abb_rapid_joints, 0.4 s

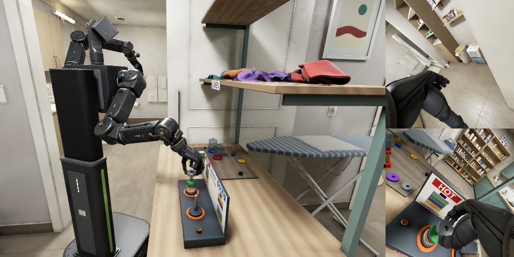R joints -47 -2 102 99 61 -69 -22, -152 -605 131, 0 0 -100, 32 -95 0, 30, tips 13 15 105, 20 58 106, 5 58 105, -9 36 47, -18 35 42. L joints 146 23 -116 107 103 -68 77, 472 32 493, 0 0 -100, -100 0 0, 81, tips 13 10 103, 18 -89 104, 3 -90 105, -11 -90 102, -24 -88 86. Torso joints 802. Base. Camera -781 -802 493, 92 29 -27, 31 -95 2
T_ROB_R: MoveAbsJ [-47.3,-1.7,101.9,99.0,61.4,-69.0,-21.9], vmax, fine, tool0;
T_ROB_R: g_MoveTo 30.0;
T_ROB_R: Set_thumb [12.6,15.4,104.5];
T_ROB_R: Set_index [20.2,57.9,105.5];
T_ROB_R: Set_middle [4.9,58.1,105.3];
T_ROB_R: Set_ring [-8.7,35.9,47.0];
T_ROB_R: Set_little [-18.5,34.9,42.5];
T_ROB_L: MoveAbsJ [146.3,22.8,-116.0,106.7,102.9,-68.1,77.3], vmax, fine, tool0;
T_ROB_L: g_MoveTo 80.6;
T_ROB_L: Set_thumb [12.7,10.3,103.3];
T_ROB_L: Set_index [17.7,-89.0,104.3];
T_ROB_L: Set_middle [3.3,-89.5,105.2];
T_ROB_L: Set_ring [-10.5,-90.1,102.1];
T_ROB_L: Set_little [-23.7,-87.9,85.7];
Set_torso [802.5];
Set_base [0.0,0.0,0.0];

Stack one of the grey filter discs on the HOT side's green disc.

T_ROB_R: MoveAbsJ [-44.7,-1.7,101.9,97.0,59.8,-68.0,-24.4], vmax, fine, tool0;
T_ROB_R: g_MoveTo 14.7;
T_ROB_R: Set_thumb [14.3,32.0,101.3];
T_ROB_R: Set_index [18.9,49.0,103.4];
T_ROB_R: Set_middle [4.8,49.8,102.5];
T_ROB_R: Set_ring [-9.0,35.3,46.8];
T_ROB_R: Set_little [-18.2,34.9,42.4];
T_ROB_L: MoveAbsJ [146.2,22.8,-116.1,106.7,102.7,-68.0,77.4], vmax, fine, tool0;
Set_torso [803.4];
Set_base [-0.2,0.0,0.0];
